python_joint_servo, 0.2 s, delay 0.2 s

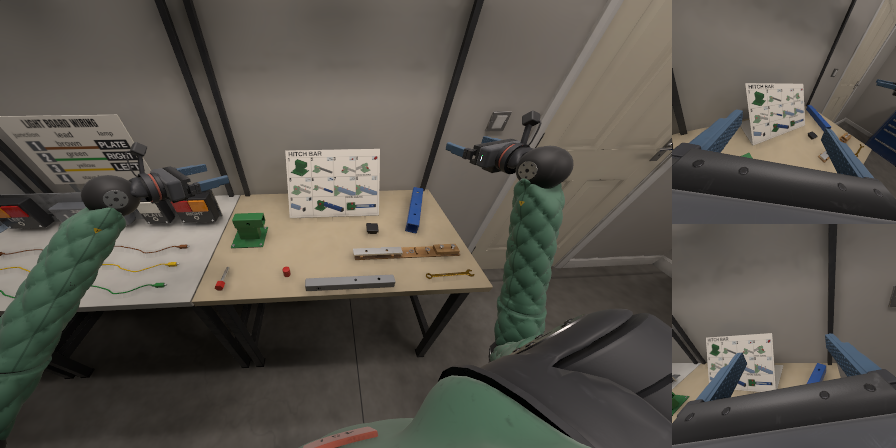R joints 5 31 45 136 -134 73 -2, 572 -625 426, 98 -12 -14, -12 -99 4, 110. L joints 40 37 -30 118 -102 46 -11, 776 65 373, 45 -88 -16, -88 -47 5, 110. Torso joints 710. Camera 139 -35 677, 69 -29 -66, -39 -92 0
right.servo_j([0.084, 0.543, 0.794, 2.381, -2.331, 1.276, -0.039])
right.gripper.move(0.110)
left.servo_j([0.695, 0.638, -0.518, 2.052, -1.782, 0.800, -0.197])
left.gripper.move(0.110)
torso.move(0.710)

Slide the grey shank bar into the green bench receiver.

right.servo_j([-0.063, 0.640, 0.668, 2.429, -2.199, 1.413, -0.175])
right.gripper.move(0.070)
left.servo_j([0.589, 0.733, -0.561, 2.204, -2.175, 1.038, 0.245])
left.gripper.move(0.060)
torso.move(0.712)
